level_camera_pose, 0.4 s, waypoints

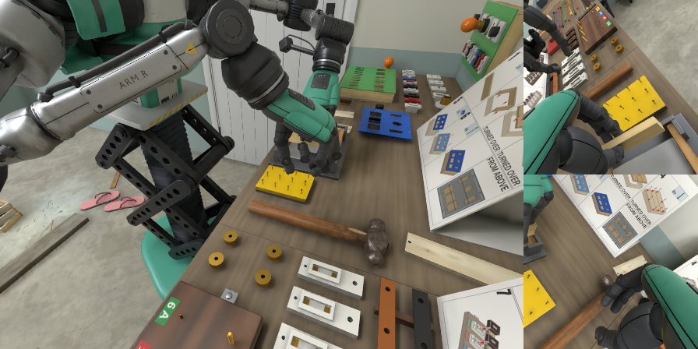R 62 242 326, 0 100 0, 100 0 0, 24, tips 15 27 125, 24 67 126, 6 66 125, -10 40 66, -21 39 60. L 102 290 512, 1 100 0, 36 0 93, 5, tips 15 -35 124, 24 -54 126, 6 -55 125, -10 -42 56, -22 -41 51. Base. Camera 1185, -1 62 78, 100 2 0
R515561331500600500600500500024t500500500i500500500m500500500r500500500l500500500 L525572378501600500536500593005t500500500i500500500m500500500r500500500l500500500 B500500500

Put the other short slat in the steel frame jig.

Rl501500500 L525577378501600500539500592000t502480492i497512495m499510495l501500501
